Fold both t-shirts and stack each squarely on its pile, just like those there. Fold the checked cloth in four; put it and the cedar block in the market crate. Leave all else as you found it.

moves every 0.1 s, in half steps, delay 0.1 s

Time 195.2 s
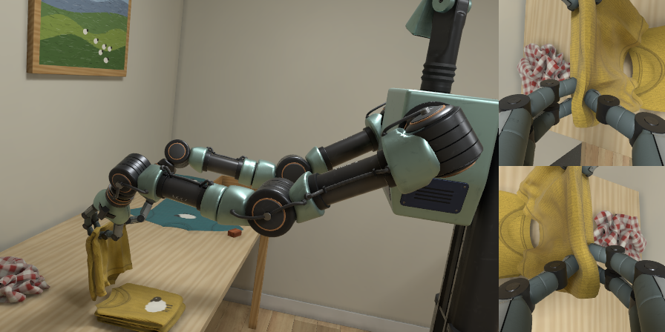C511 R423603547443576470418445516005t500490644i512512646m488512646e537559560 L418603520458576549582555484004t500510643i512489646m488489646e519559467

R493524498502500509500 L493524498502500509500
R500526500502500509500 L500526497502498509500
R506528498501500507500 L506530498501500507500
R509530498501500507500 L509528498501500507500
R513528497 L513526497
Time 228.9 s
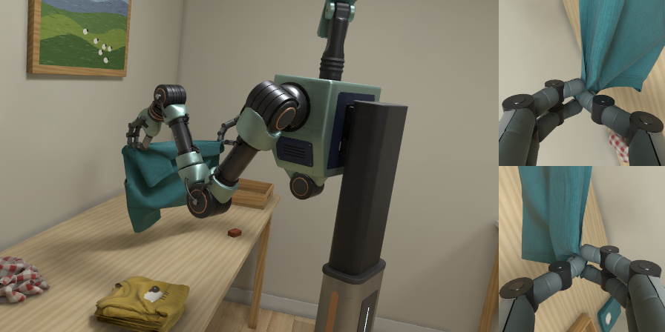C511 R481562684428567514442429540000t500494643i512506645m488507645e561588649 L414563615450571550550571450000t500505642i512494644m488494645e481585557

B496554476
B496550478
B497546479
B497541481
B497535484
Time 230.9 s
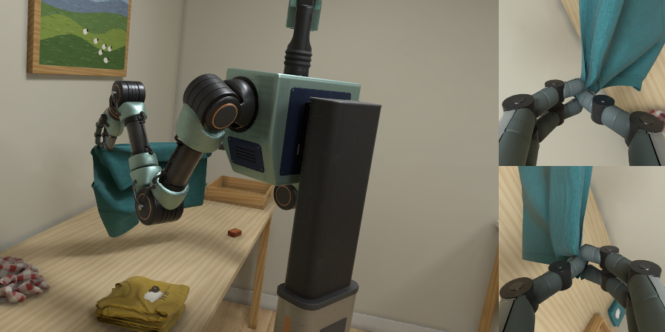C511 R472563659430567524448429548000t500494643i512506645m488507645e546588613 L396563600457571556543571444000t500505642i512494644m488494645e453585533

hold
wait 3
R502502499 L502502499
R503506497499502498500 L500506500499500498500
R503512497499502496500 L501512502
R504516499498504494500 L500516503496502498500
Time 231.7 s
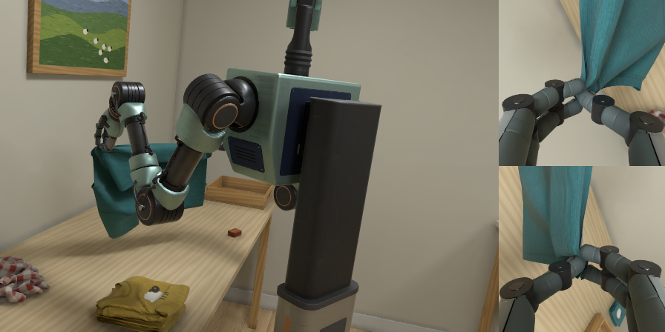C511 R472564659431568524448430548000t500494643i512506645m488507645e546588612 L395564600458571556543570443000t500505642i512494644m488494645e453585533

R503522500498504491500 L501524504496502498500
R503526500498506491500 L499524506496502498500
R504530502497506490500 L499530508495502497500
R504532502497506490500 L496532511495502497500
R504532505497508490500 L496534514495502497500
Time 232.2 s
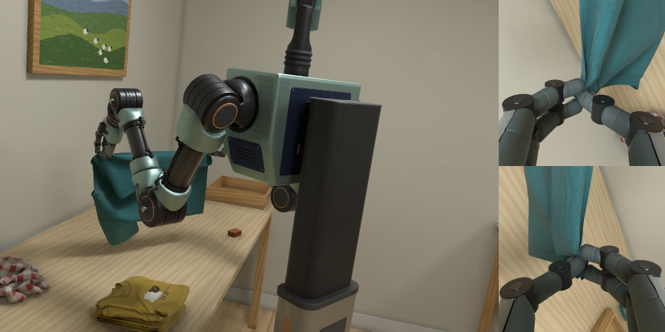C511 R473572660438575525444436553000t500494643i512506645m488507645e543589607 L395572603461575553544566439000t500505642i512494644m488494645e456586533

R502534506497508490500 L495534517493504495500
R501534507497508490500 L494534521493504495500
R500534510497508493500 L493534523495504497500
R500532510498508494500 L490532526495506497500
R500532513499508496500 L490530529495506497500
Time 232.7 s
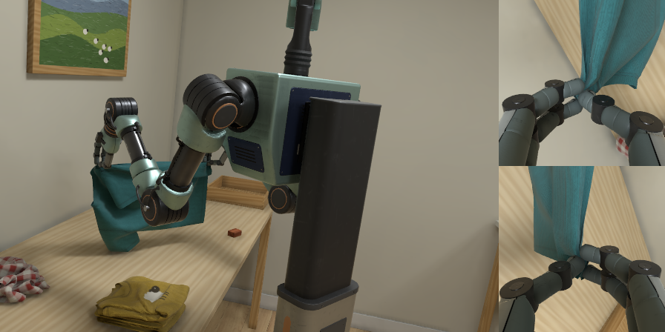C511 R472581662446580527444442559000t500494643i512506645m488507645e542590603 L393581609466579550544561434000t500505642i512494644m488494645e456585535

R499528514499508498500 L488528530496506498500
R500528516499506498500 L488528533497506497500
R501528517500506500500 L487526534499506498500
R498528517500506500500 L486526537499506498500
R497526518500506500500 L486526537499508498500
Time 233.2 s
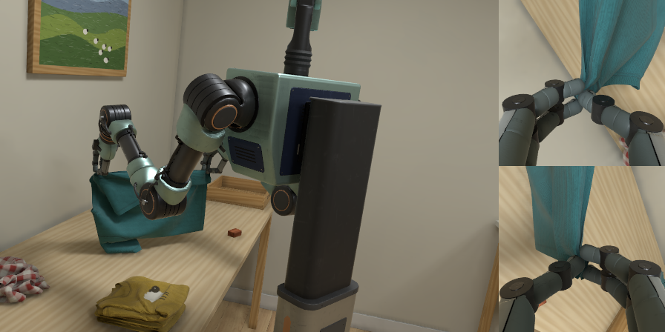C511 R472589666449581529446443562000t500494643i512506645m488507645e544590603 L389589617470582550542558430000t500505642i512494644m488494645e454583538

R497526518501506502500 L485524535500508500500
R497526518503508500500 L484526534500506500500
R497524518503508500500 L487524534501504502500
R496522521502506499500 L487522534501504502500
R496524521502506499500 L487524534503504503500
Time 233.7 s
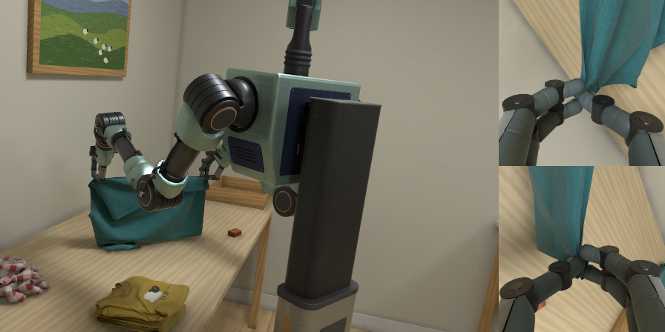C511 R470596672451580533450443565000t500494643i512506645m488507645e545591603 L386596627473582551539557428000t500505642i512494644m488494645e451579543

R495524522503506497500 L485524535504504502500
R494522521503506497500 L485522533504504502500
R490520523503506497500 L485520533505504503500
R490522526503506497500 L485522533508504504500
R490522526503506497500 L485522533508502504500
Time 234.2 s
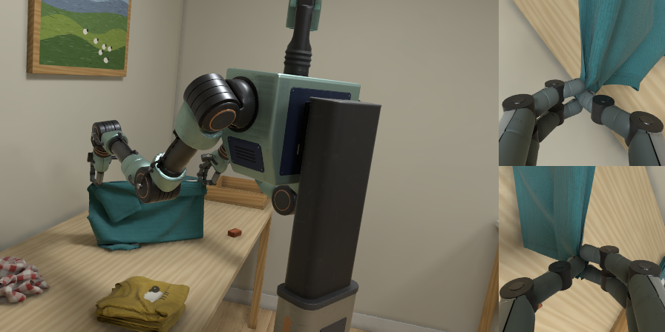C511 R468602678454581537452443566000t500494643i512506645m488507645e544590604 L382603637474580554535560428000t500505642i512494644m488494645e449575546

R490520526505506496500 L484520534505502503500
R487518529505506496500 L485520535505502503500
R487518529503506495500 L485518535508502504500
R487516529502506496500 L485518533508502504500
R487516526503506497500 L487516531505502503500
